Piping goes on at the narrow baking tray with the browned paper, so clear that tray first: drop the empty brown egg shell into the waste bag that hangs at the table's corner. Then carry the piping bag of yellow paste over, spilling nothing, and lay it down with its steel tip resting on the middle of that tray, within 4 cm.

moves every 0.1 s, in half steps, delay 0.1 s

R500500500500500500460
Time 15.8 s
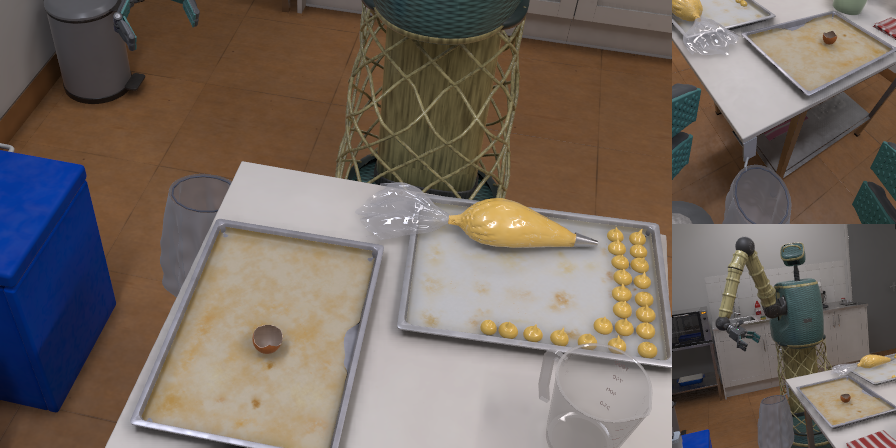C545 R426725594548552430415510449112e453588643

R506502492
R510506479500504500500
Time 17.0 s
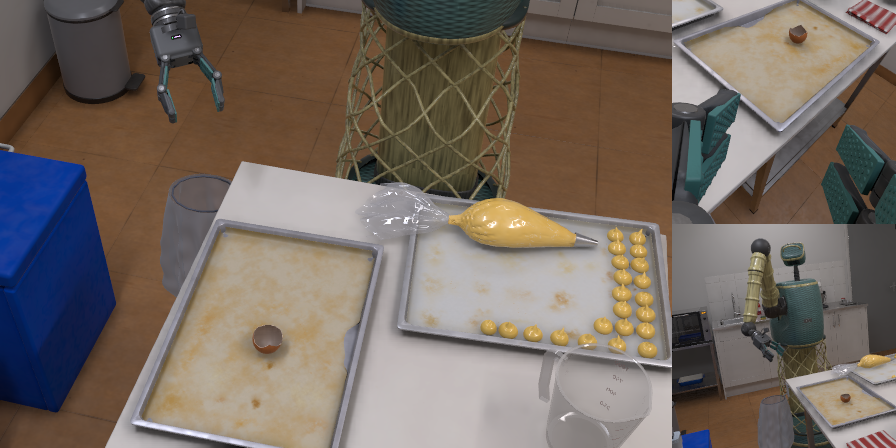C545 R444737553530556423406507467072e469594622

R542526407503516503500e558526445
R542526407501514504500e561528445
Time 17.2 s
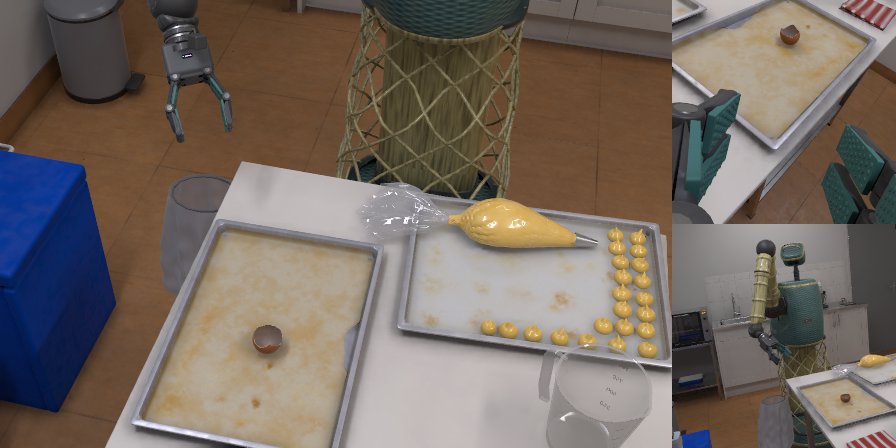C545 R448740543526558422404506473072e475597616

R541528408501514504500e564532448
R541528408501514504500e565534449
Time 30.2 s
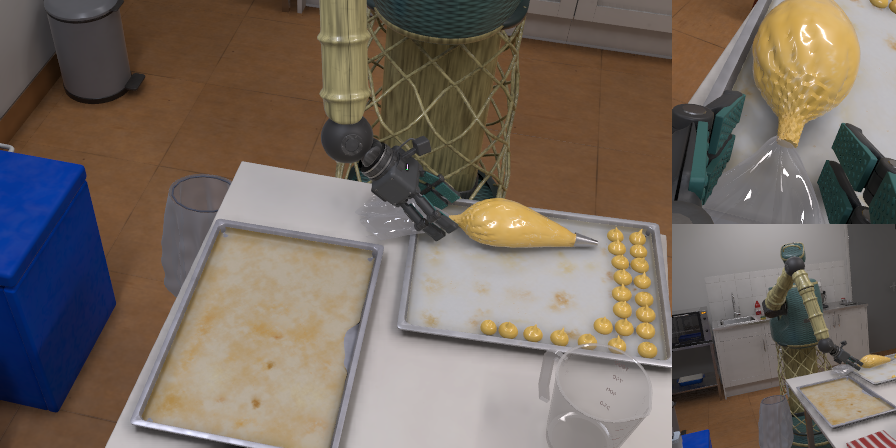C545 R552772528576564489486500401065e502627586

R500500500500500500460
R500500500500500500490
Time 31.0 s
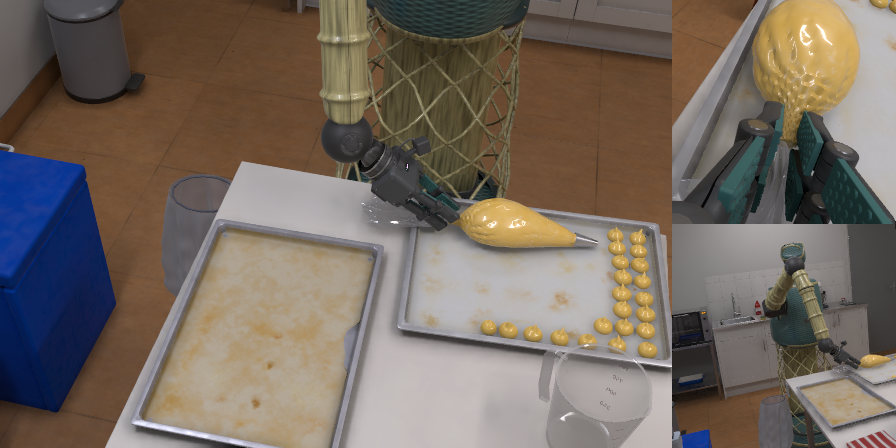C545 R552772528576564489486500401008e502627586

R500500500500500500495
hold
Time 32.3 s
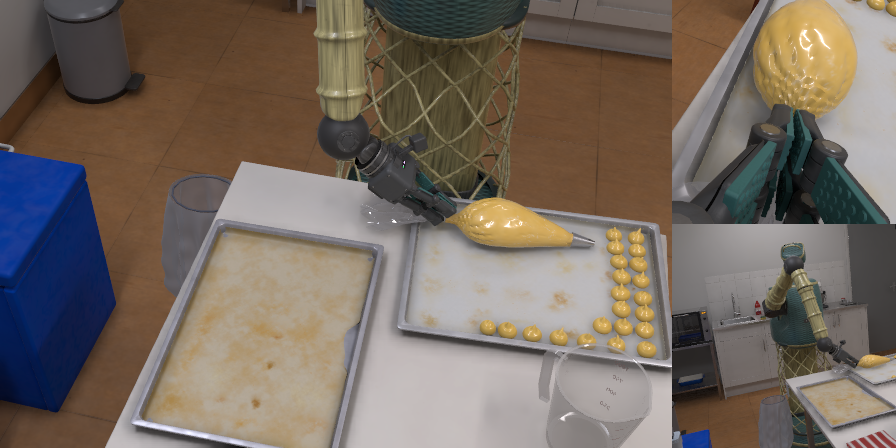C545 R549770528576564489485500401002e501625587

R429468511e473472521
R417464513e475466525
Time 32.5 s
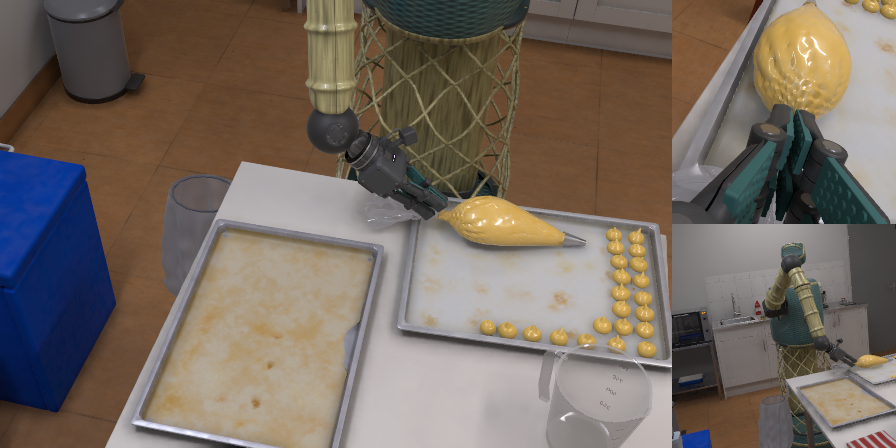C545 R545767529576563489486500401002e498623588

R435442511e483454534
R463430508e497450537
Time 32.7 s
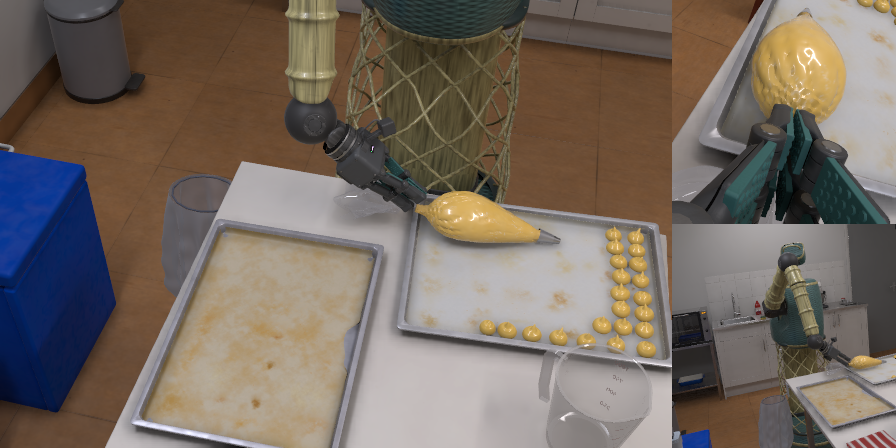C545 R535763530576564489485500401002e495620591

R482432504
R490442501
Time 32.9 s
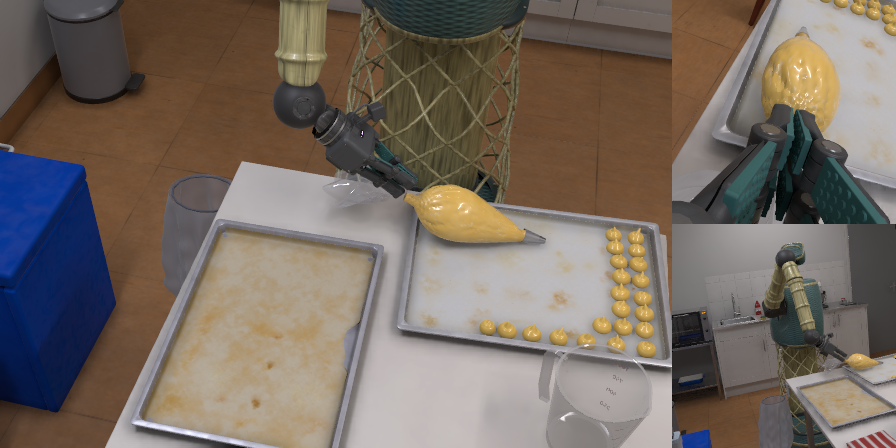C545 R532755531576564489485500401002e494614595

R493458501500500500500
R494474500
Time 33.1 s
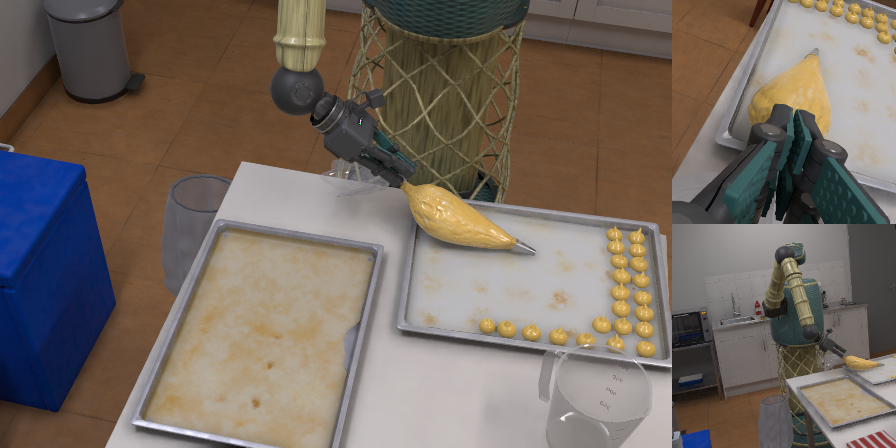C545 R531749531576565489485500401002e495610598

R500486500
hold
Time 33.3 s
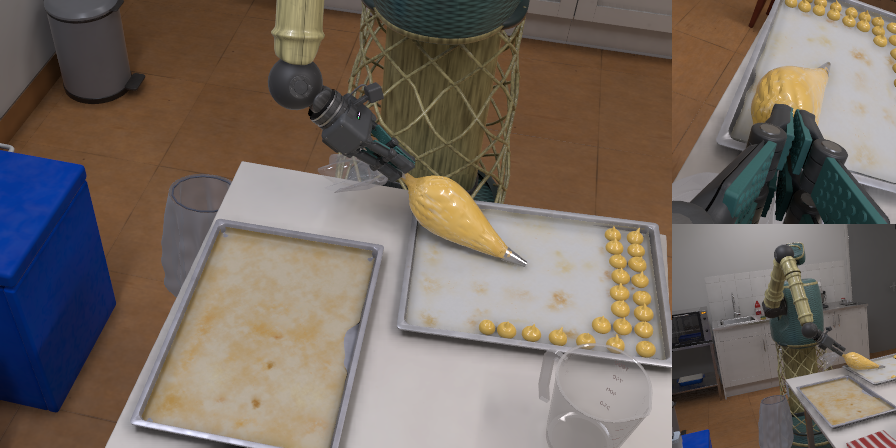C545 R530747531575565489485500401002e495608600

R500498500
hold
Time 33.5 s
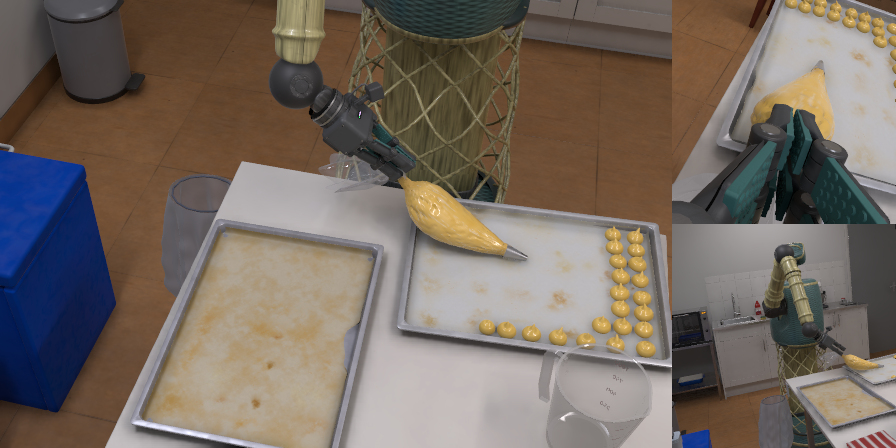C545 R530747531575565489485500401002e495607600

hold
hold
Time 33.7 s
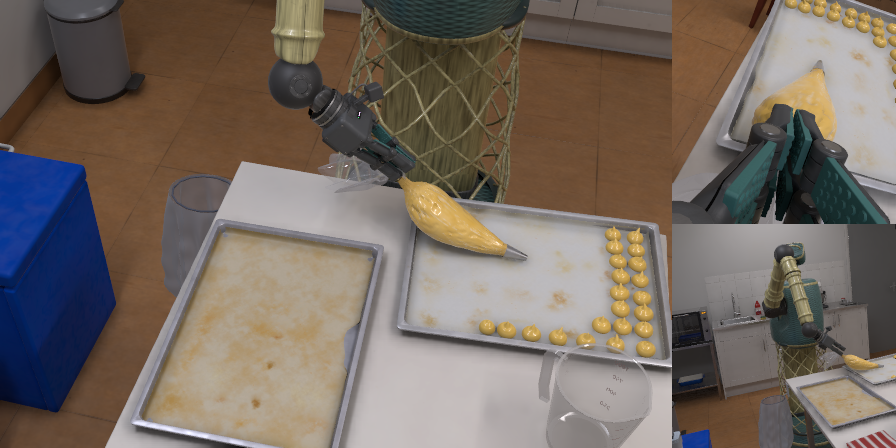C545 R530747531576565489485500401002e495607600

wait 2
R506490500499502499500
R513480496499504499500
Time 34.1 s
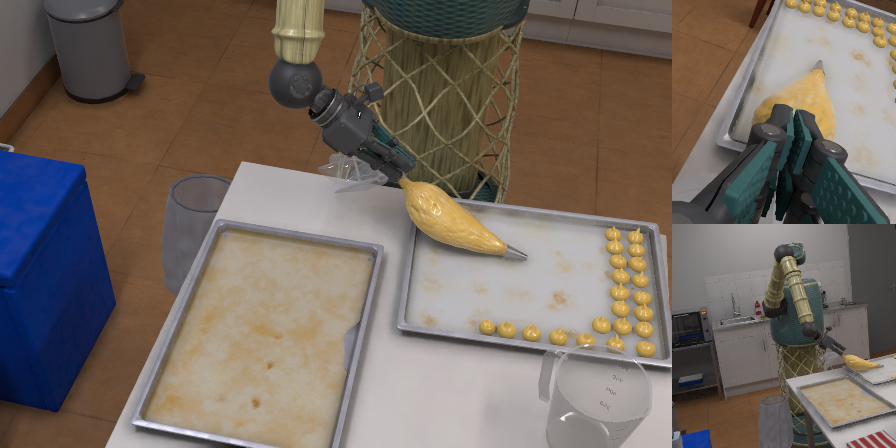C545 R530747531575565489485500401002e495607600

R521468493500506500500e524480516
R528458492500508500500
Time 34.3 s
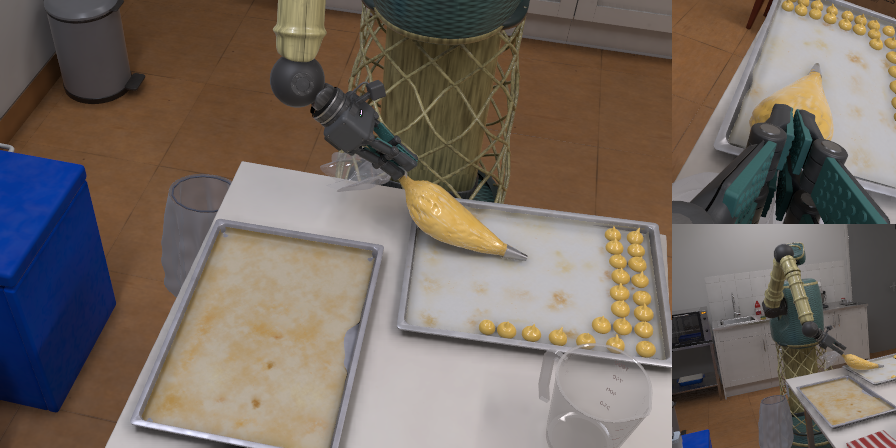C545 R532745531576564487484500401002e495606601

R538448487500512500500
R545440483500514500500
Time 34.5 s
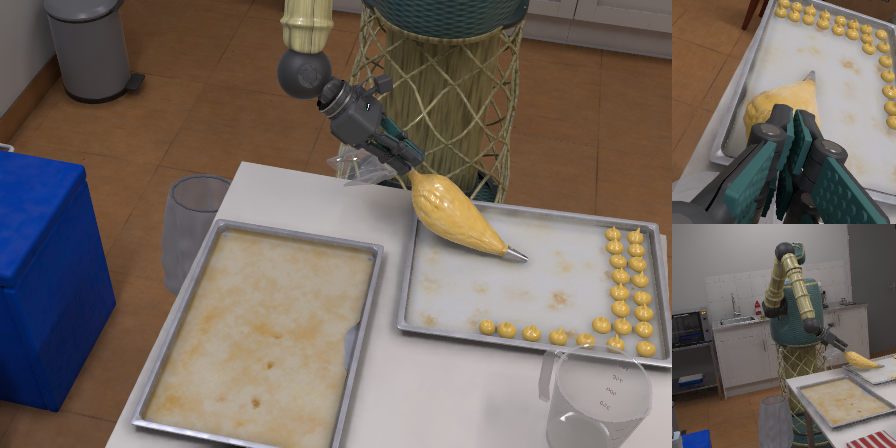C545 R535741530575565485481500402002e499603604

R555432479499516499500e547460538
R566426476500518497500
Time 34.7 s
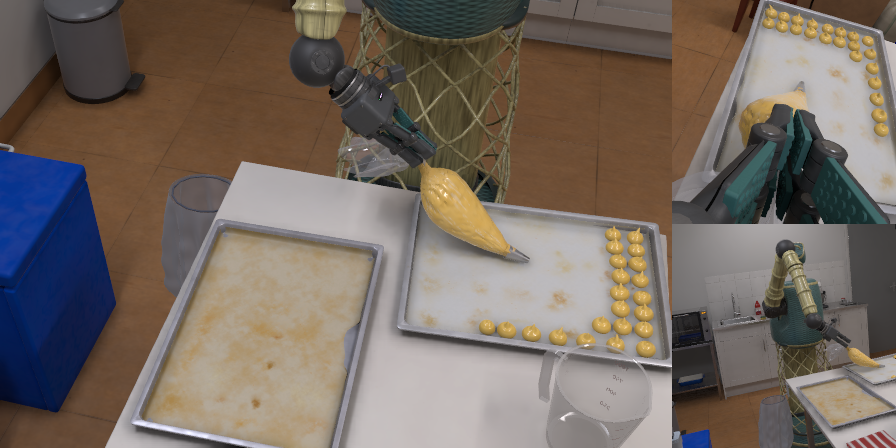C545 R539735528574565482476500403002e502599607

R575428473500518500500
R579432472500520500500e534468540
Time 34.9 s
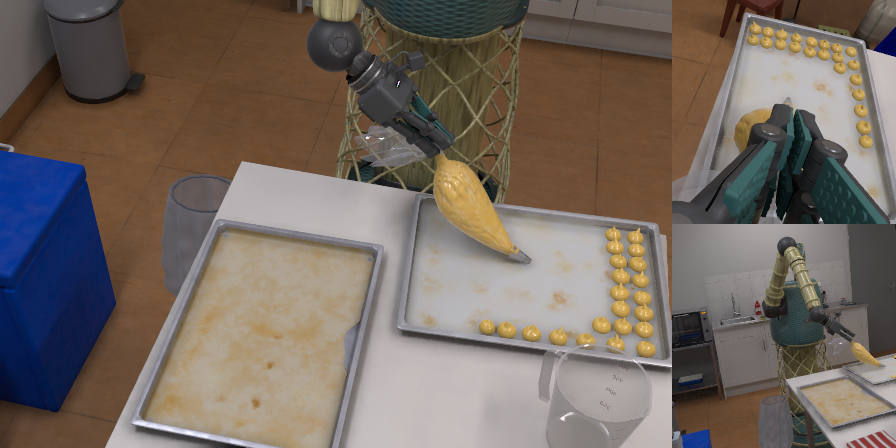C545 R546727525573564477470500405002e509595612

R581438470499520499500e516474535
R579440469499520499500e503480528
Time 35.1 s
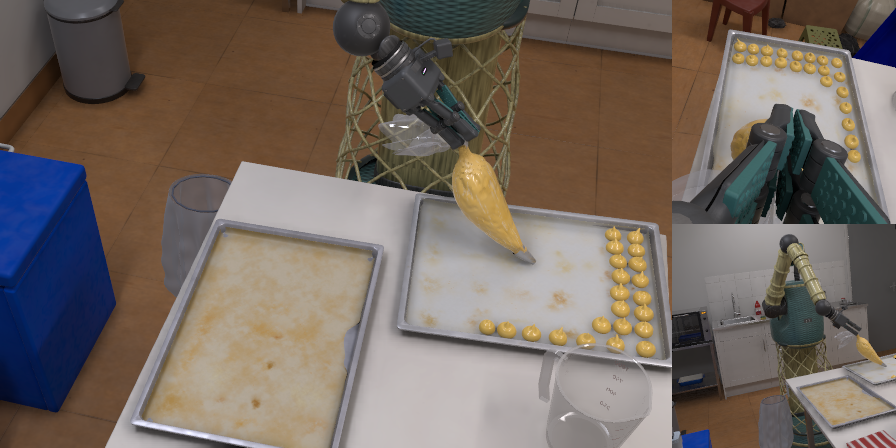C545 R556720522571565472463500407002e514591616

R571444466499520499500e500484523
R559446463499520499500e496488516
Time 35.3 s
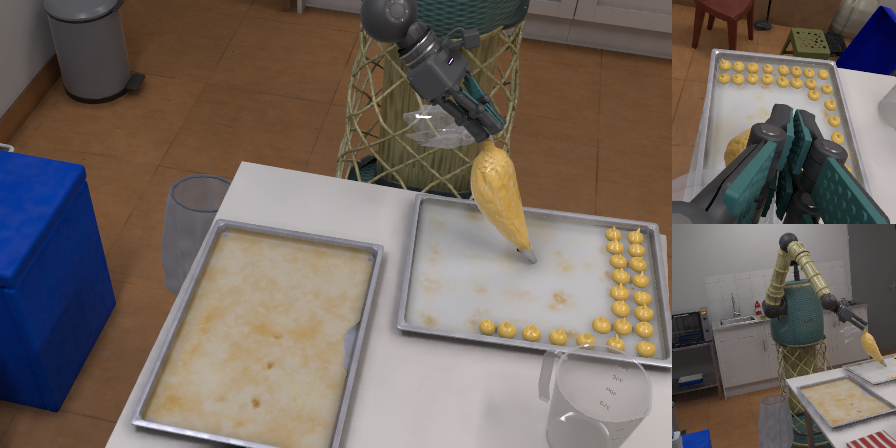C545 R564714519569565467456500410002e515589620

R537454460499520499500e489492508
R513460456499522499500e497494506
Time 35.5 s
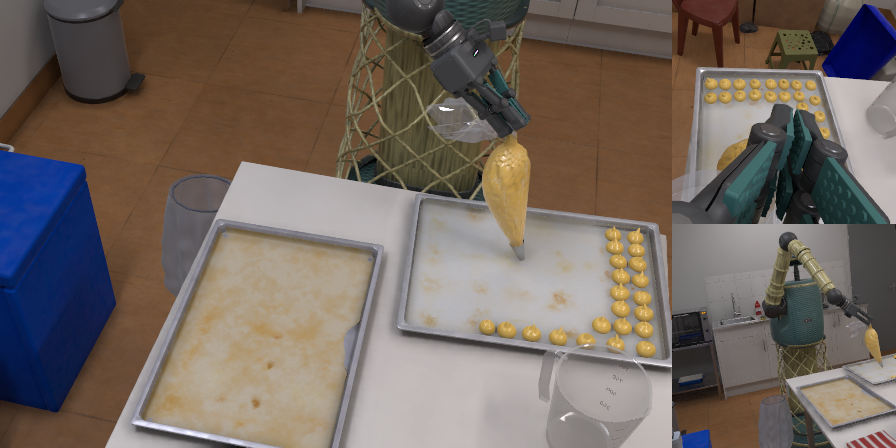C545 R571709515566565462449500414002e515588621

R487466456499522499500e506496506
R469472455499522499500
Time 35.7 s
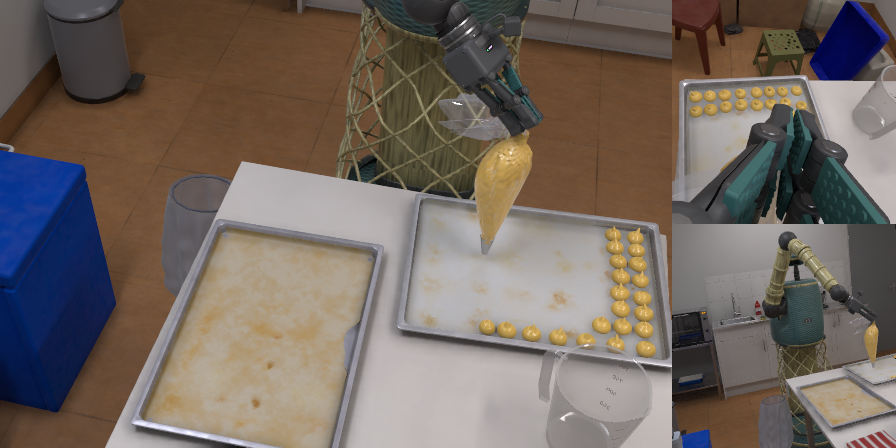C545 R573704510563565456443500418002e516587622

R443480452499522499500
R422486451499522499500
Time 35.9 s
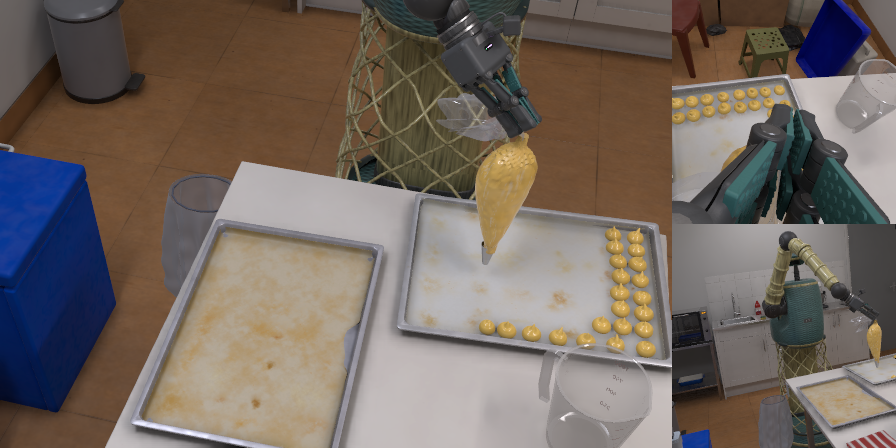C545 R570702505559564452436501423002e516587623

R407492449499520499500e480508489
R404498452499520501500e482510487
